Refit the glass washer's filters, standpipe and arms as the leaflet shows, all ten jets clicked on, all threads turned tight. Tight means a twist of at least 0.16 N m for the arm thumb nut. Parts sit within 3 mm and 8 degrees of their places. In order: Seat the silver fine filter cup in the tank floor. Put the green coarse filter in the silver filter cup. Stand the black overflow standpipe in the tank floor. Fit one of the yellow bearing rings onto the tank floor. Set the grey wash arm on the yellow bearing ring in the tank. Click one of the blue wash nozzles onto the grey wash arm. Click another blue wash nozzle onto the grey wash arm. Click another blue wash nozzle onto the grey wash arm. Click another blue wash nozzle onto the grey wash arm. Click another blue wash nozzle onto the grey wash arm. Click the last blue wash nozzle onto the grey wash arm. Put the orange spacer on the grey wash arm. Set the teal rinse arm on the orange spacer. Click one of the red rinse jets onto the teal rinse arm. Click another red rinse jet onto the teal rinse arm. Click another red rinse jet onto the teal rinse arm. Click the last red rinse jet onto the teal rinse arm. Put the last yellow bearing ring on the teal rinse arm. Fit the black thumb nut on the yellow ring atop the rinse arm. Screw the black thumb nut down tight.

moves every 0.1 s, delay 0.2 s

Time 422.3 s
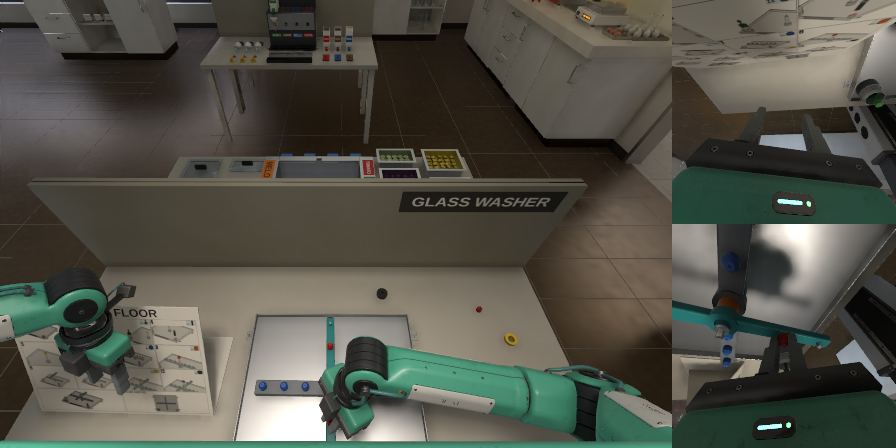C548 R497687279471592475551493414014e605639277 L394660290490594466595499470053e340565251 E500548

R501504498504500500500
R501503498504501500519
R501501499503501500500
hold
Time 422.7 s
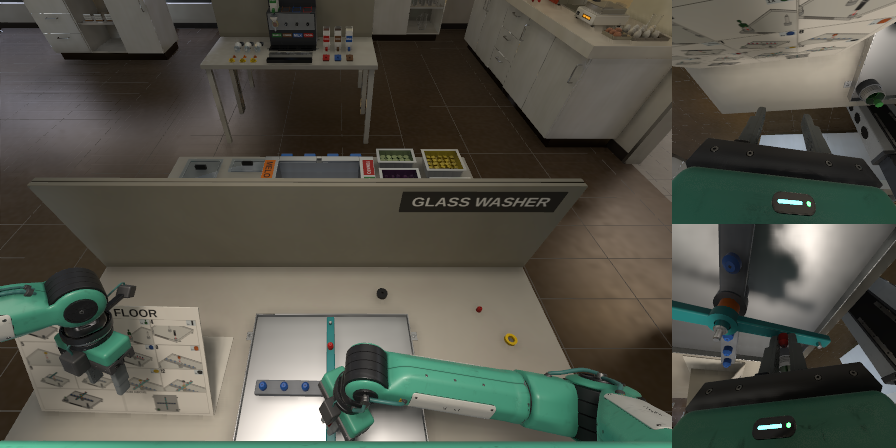C548 R497688278471594480551498414014e605639276 L394660290490594466595499470053e341565252 E500548

R501500499
hold
hold
hold
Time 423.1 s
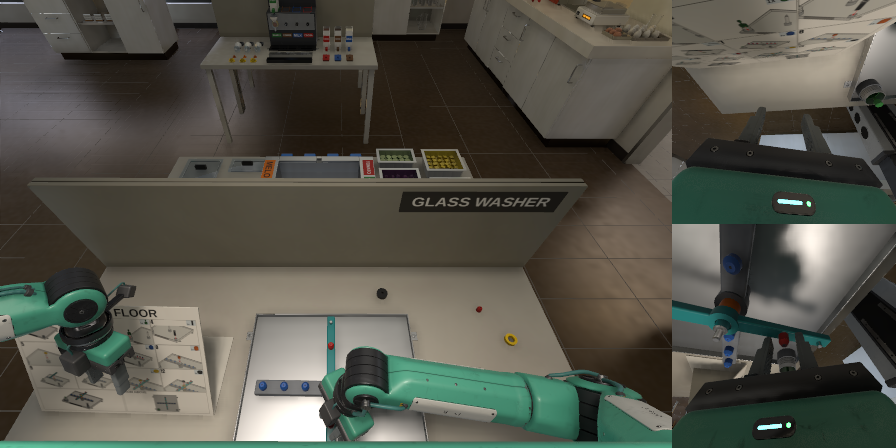C548 R497689278471594482550499413033e605639275 L394660290490594466595499470053e341565252 E500548

R501490499
R504481499500500500505
R518480500
R534483501500502501500
R547486500499503502500
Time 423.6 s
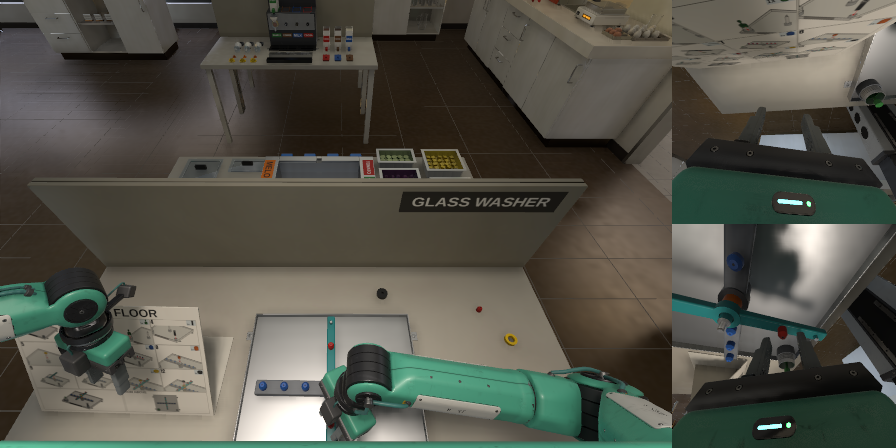C548 R498683278470594482550499413038e606639276 L394660290490594466595499470053e341565252 E500548

R553489499499502502500
R555492498499502502500
R555495497499503502500
R554498495499503502500
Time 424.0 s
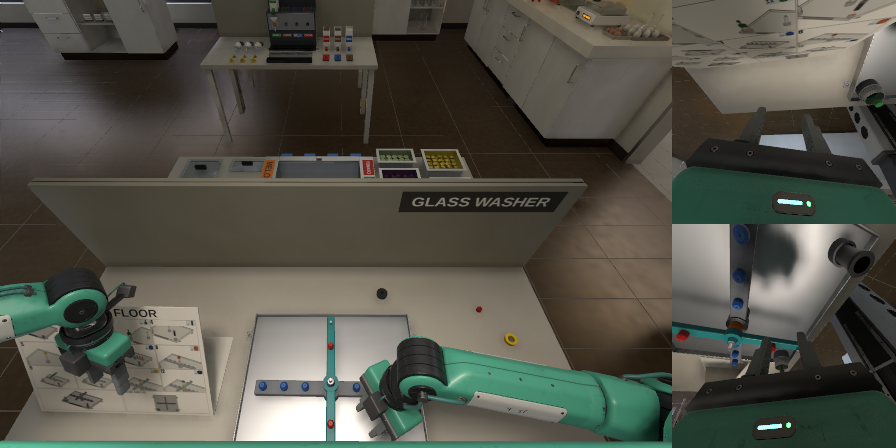C548 R519678279468593482547500412038e625628271 L394660290490594466595499470053e340565252 E500548

R554501494499503501500
R554504493499503501500
R554506492499502502500
R554508491499502502500
